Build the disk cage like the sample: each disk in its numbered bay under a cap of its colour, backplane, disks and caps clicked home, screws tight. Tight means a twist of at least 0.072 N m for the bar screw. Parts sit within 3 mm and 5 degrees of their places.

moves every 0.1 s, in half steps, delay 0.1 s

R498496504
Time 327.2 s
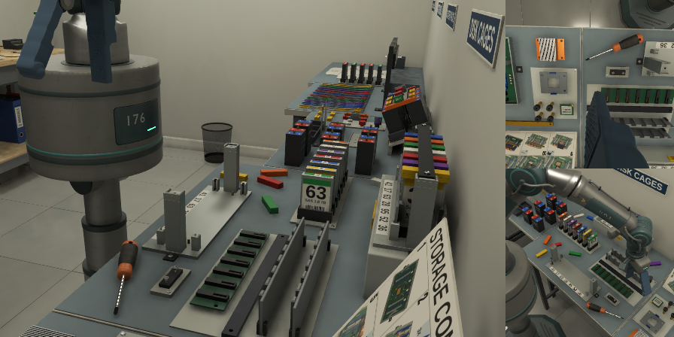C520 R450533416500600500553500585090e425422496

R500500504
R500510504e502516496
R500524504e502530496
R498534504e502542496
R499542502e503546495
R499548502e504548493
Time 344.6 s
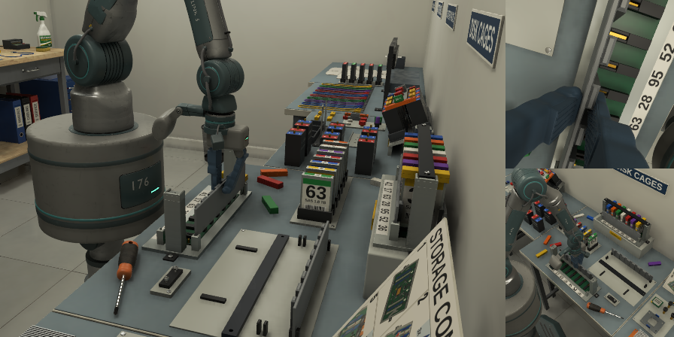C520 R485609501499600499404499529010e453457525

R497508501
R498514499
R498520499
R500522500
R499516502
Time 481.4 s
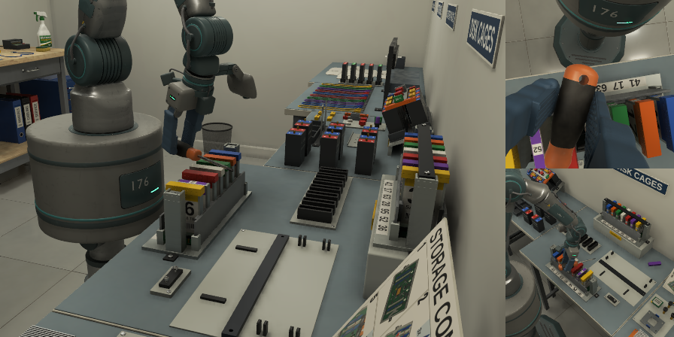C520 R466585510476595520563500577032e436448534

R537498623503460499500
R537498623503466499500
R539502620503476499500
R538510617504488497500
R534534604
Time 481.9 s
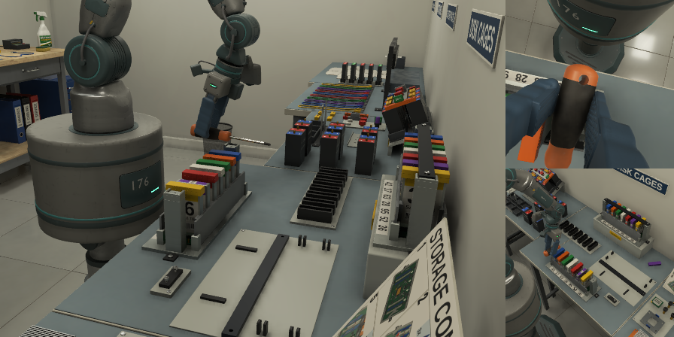C520 R477585542469595509533502594032e441447549

R527566586
R521594563
R515610544
R508610527501502498500
R504602513
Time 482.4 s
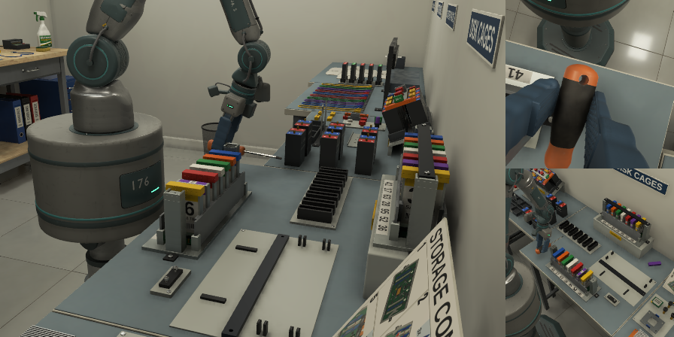C520 R484604563469595510531500595032e462457557

R502578505
R499550502
R497524501
R498508499
R498500499
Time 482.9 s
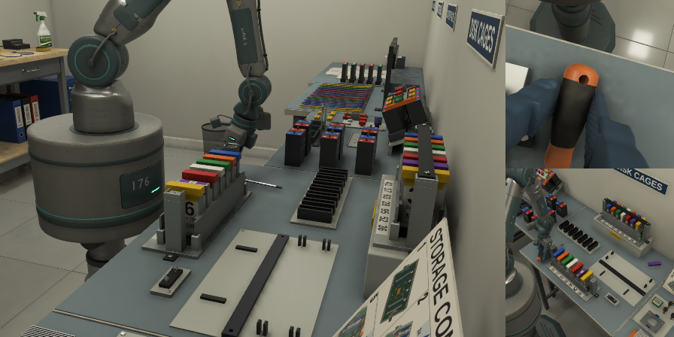C520 R485623565470595510532500595032e477469558

hold
R498498499500500500512
hold
hold
hold
hold
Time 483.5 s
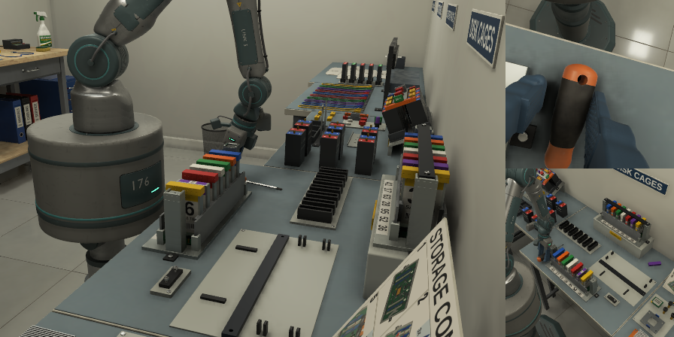C520 R485623565470595510532500595044e478470558

R497494501
R497488501
R496466503
R496440503
R497418501
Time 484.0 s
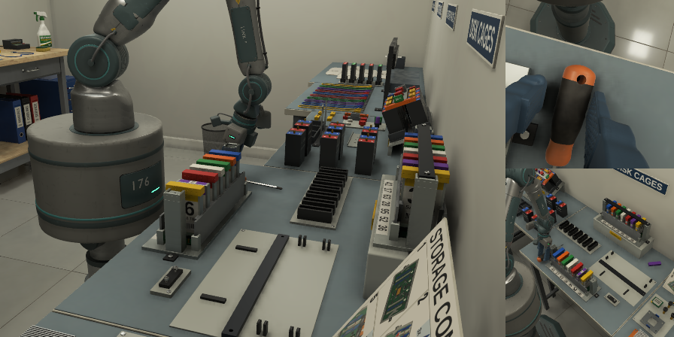C520 R485620565470595510532500595044e475467558

R497406501
R497400501
R497398501
R498410499
R498430499
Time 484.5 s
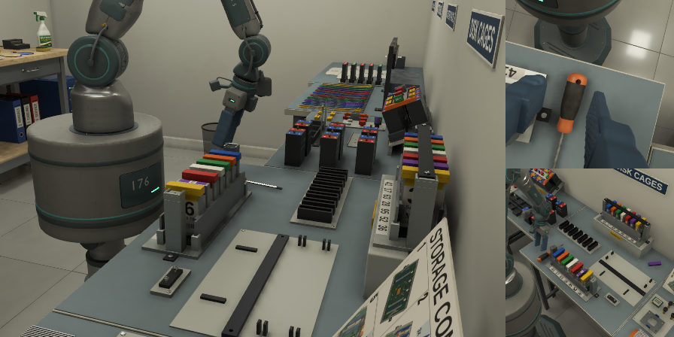C520 R485595566471595510532500595044e454452558

R498456499
hold
hold
R497498501
hold
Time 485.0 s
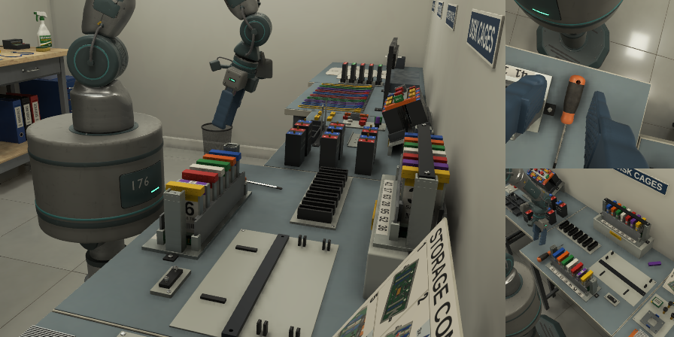C520 R485585566470595510532500595044e446448558

hold
R496498500
hold
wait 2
B501496500
R496496498 B505487500
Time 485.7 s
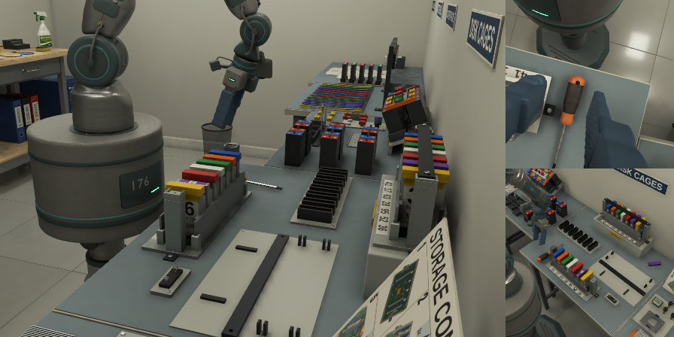C520 R485585566470595510532500595044e445448558

R496496495 B510474500
B515462500
B519453500
B521446500
B522443500
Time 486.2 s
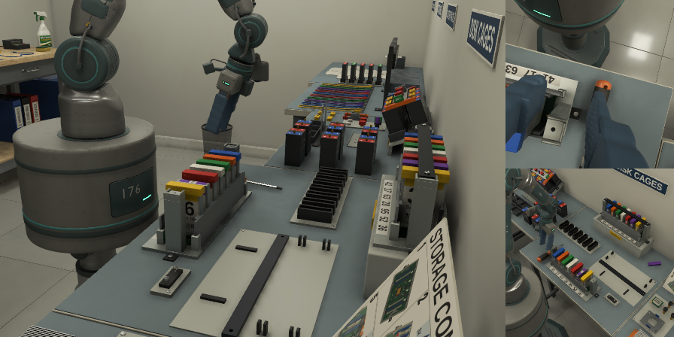C520 R481585549470595510532500595044e442448541

B522443500
B520447500
B518453500
B514463500
B510474500
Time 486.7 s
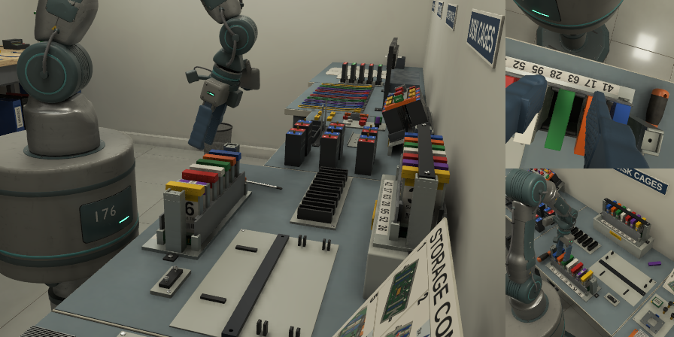C520 R475585518470595510532500595044e436448511

B505487500
hold
hold
hold
hold
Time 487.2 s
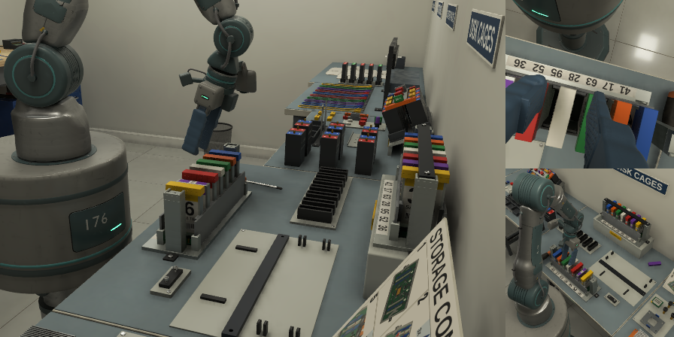C520 R474585512470595510532500595044e434448504

hold
hold
hold
R503496490501498498500
R514496478504494497539
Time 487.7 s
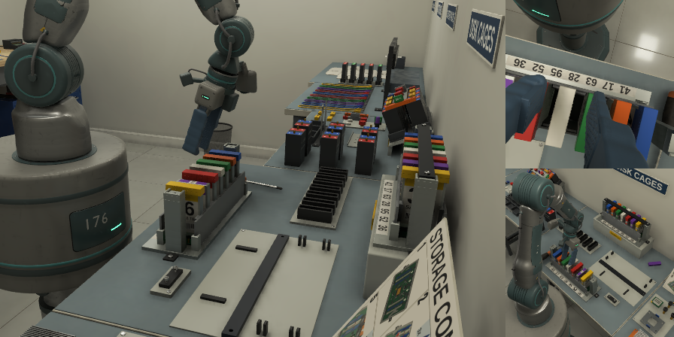C520 R474585511470595510532500595044e434448504

R534502452506488497500
R551512428507482495500
R565520410509478491500
R571526404512476490500
R573528400510476489500
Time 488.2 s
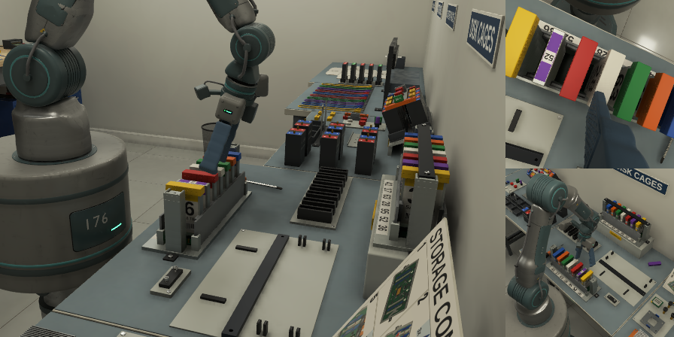C520 R487588494473595513517491598083e442452497

R573528398508474489500
R573528398508474489500
R573528398506474489500
R576528398506474489500
R575528399506474488500
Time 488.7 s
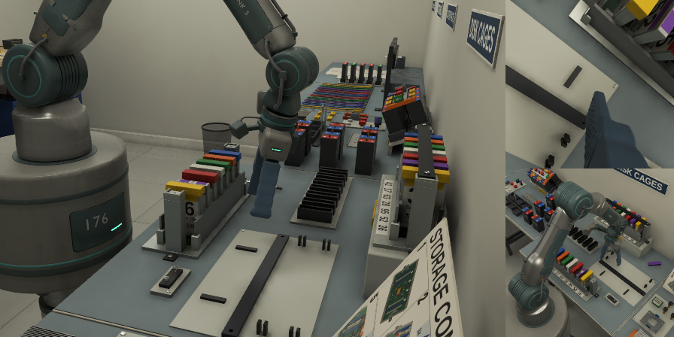C520 R507597467478596516492481598083e457464481

R575528399505474487500
R575528399504474488500
R576528398504476488500
R576528398502476488500
R575528399502474488500
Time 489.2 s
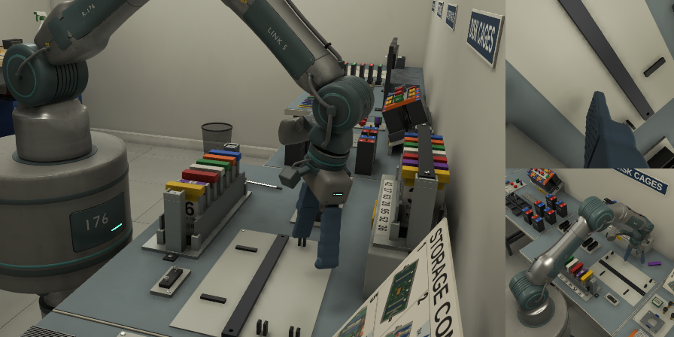C520 R528605439483597518467477592083e469483465

R574528401502474488500
R568532409501476489500
R559532422500480491500
R538528452499488493500
R519520476498494495500
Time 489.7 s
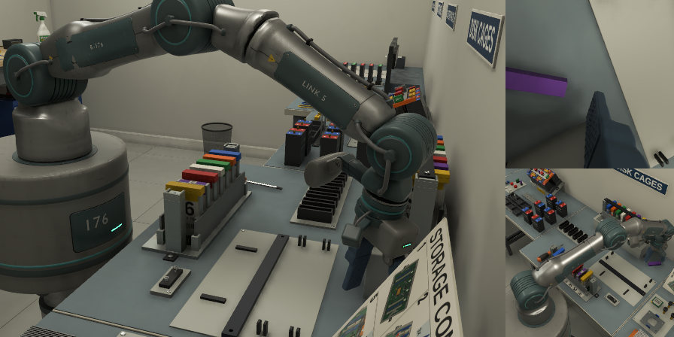C520 R545614415487598518447478582083e478511452

R508506493
hold
hold
hold
hold
R496498503
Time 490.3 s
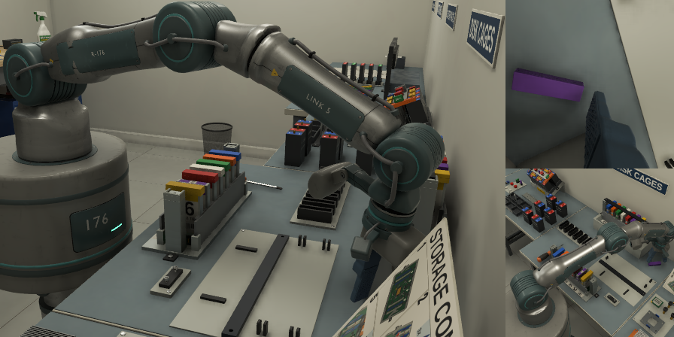C520 R547616413489598517445480581083e479518450

R497502501
R497508501
R497520501498498499500
R499532502
R499532502
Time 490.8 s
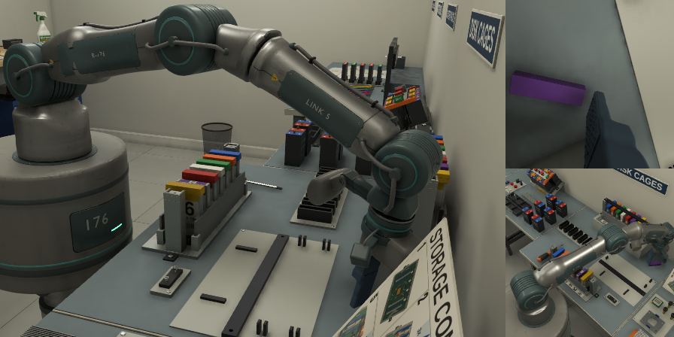C520 R547620413489598516444480581083e479519450

R497520501
R497508501500500500460
R496500503500500500460
R496498503500500500460
R497496501500500500460
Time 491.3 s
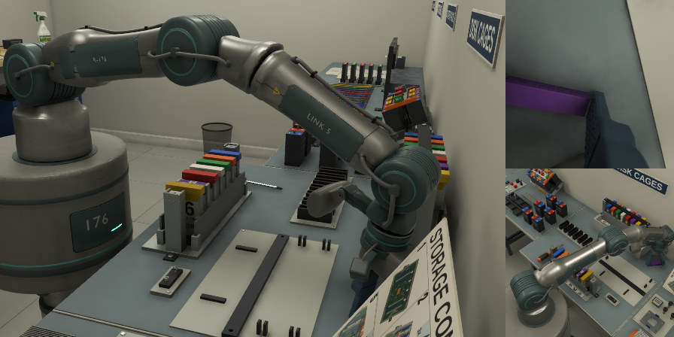C520 R547624413488598516444480581075e480523450

R497498501500500500490
R497496501500500500490
R495490504500500500490
R492480507
R478468520498496499500
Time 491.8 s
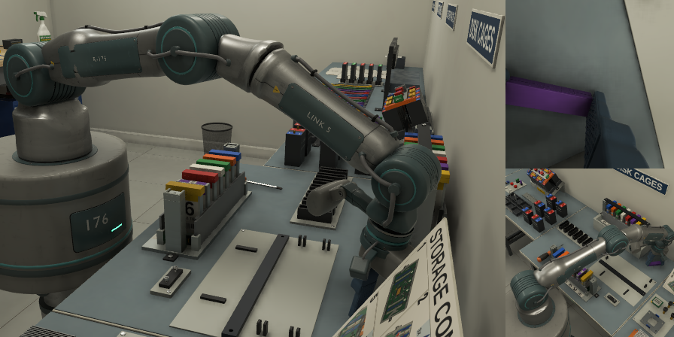C520 R547623413488598516444480581075e480522450

R455458538500490500500
R434450558500486500500
R418452570500482500500
R410456577499480502500
R408458581501480503500
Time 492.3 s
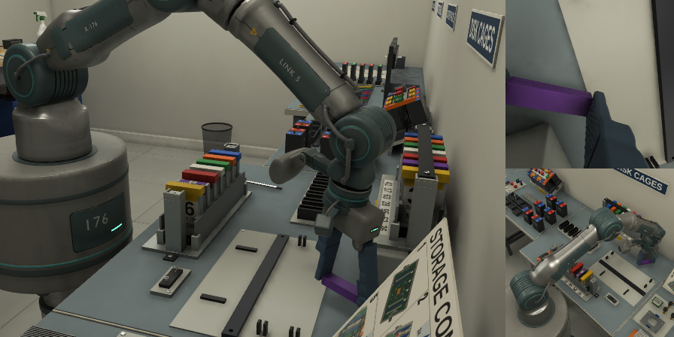C520 R532612426488598514435482574075e473496456

R408458581501480503500
R408458581501480503500
R408458581501480503500
R409458579501480503500
R411458580503480504500
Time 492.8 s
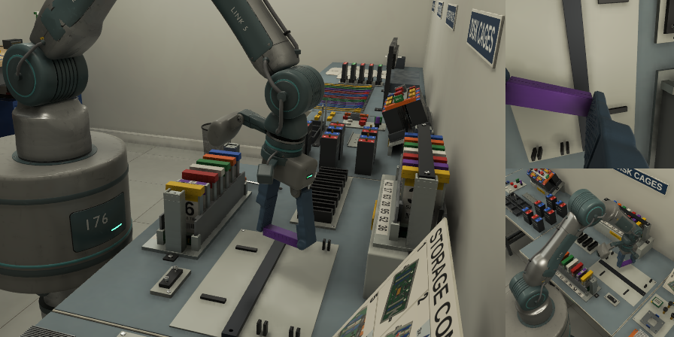C520 R507601448485598510422482560075e459470470

R411458580504480502500
R409460579502478501500
R409462579501478503500
R408466581501478503500
R409474579503480504500
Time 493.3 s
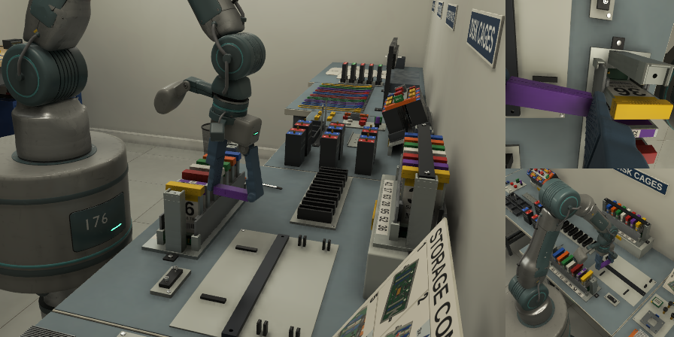C520 R484591469483598507412482543075e441453485

R415484575504480502500
R424494568504482502500
R442502551502486501500
R465508529502492501500
R486508513
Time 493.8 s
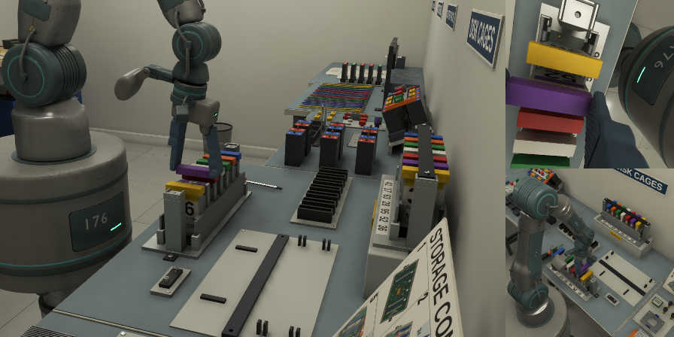C520 R464589487482598505406481529075e426445495

R495504506
hold
hold
hold
R498498499
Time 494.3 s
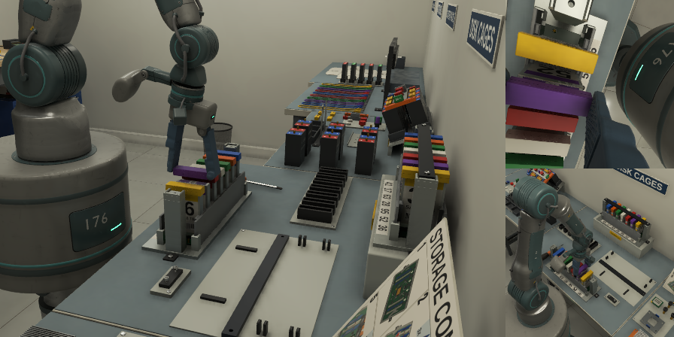C520 R463590488481598506406480528075e426446496

hold
R501500498
hold
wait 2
R496500500
R496506500504500497500
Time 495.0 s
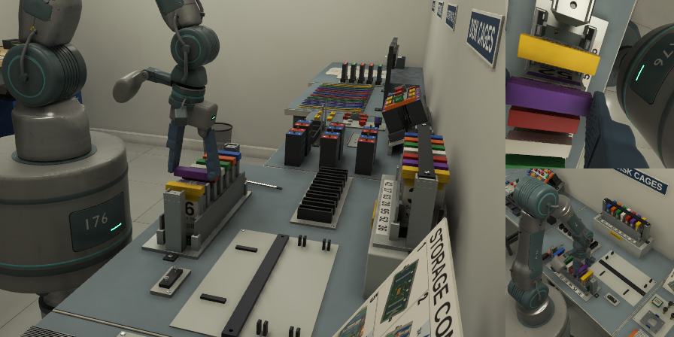C520 R464590488481598506406480528075e427446496

R498514499505500498500
R498520499505500498500
R497522501
R497520501
R497516501
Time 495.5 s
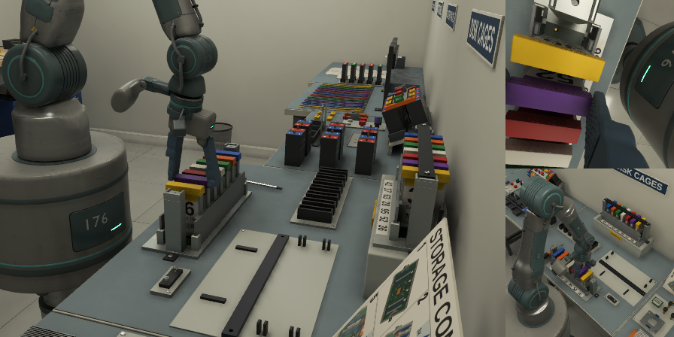C520 R463595487483598509406481527075e431447493

R498512499
R497508501
R497502501
R497500501
hold
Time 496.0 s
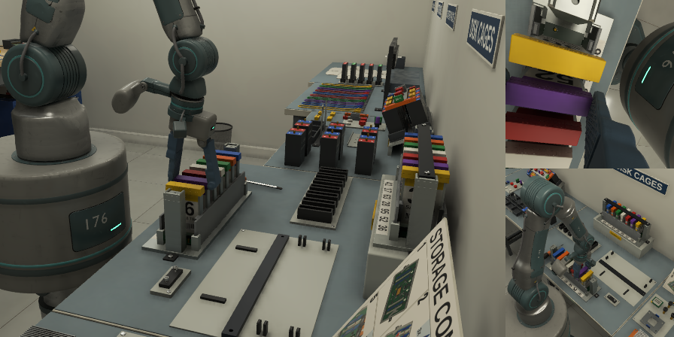C520 R463595488482598509406480527075e432448493

hold
R497500501503500499510
R497500501503500499508
hold
hold
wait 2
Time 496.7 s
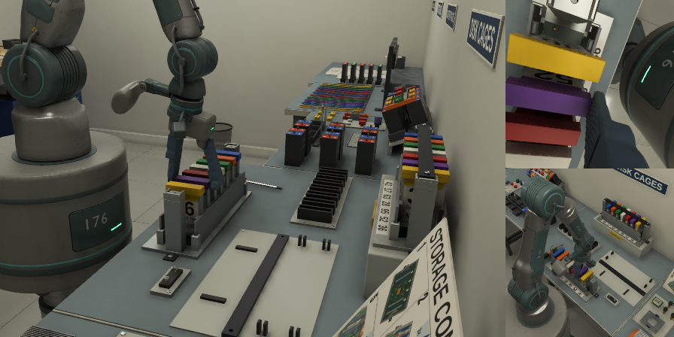C520 R463596488482598509406480527083e432448493

R498494499
R496488500
R496472498
R497450496
R510446485500500500460
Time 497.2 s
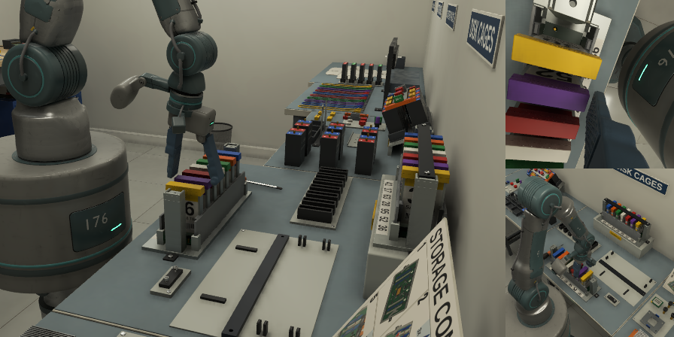C520 R463592487482598510406480527083e429447494

R532464465500500500460
R556492441502500501460
R573520425504500500460
R578540419507500499480
R579550417509500496500
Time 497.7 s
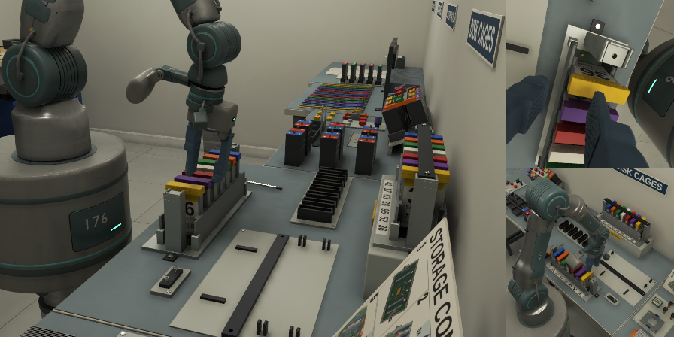C520 R477589473482598512406479527035e432448489

R579558417510500494500
R581564418510500494500
R579568422507500495500
R574570424503500495500
R558560440
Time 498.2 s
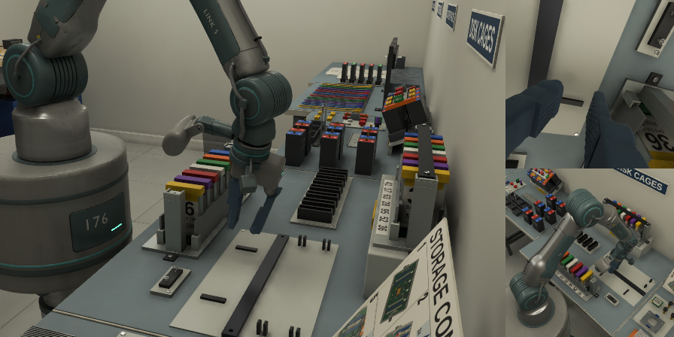C520 R498606451485596522405480525028e454466469

R536546462499500497500
R517528484
hold
R500500500
hold
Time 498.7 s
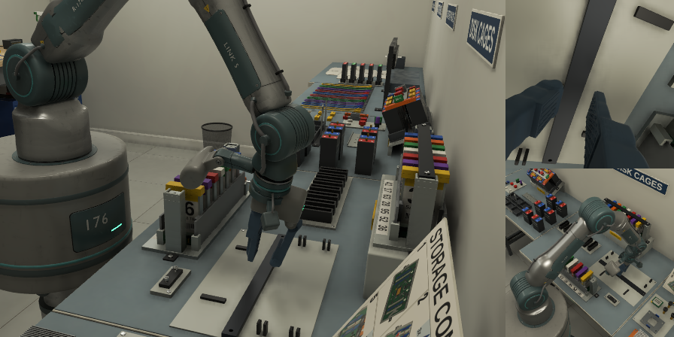C520 R505615444486597522405480524028e463478462

hold
R499504502
R499514502
R499526502
R499536502
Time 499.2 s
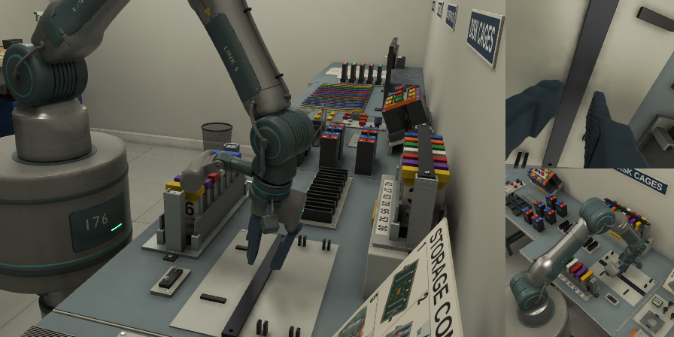C520 R505617444486597522405481524028e463479461

R499532502
R499522502
R499508502499500497500
R500502500499500497490
hold
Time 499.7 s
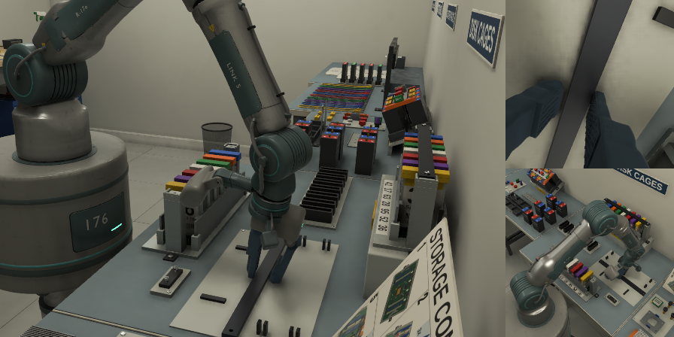C520 R506624444487597521405482525028e466483460

R497500501
hold
R497498501
R495486504500502500495
R493470510
R485448528500500500500
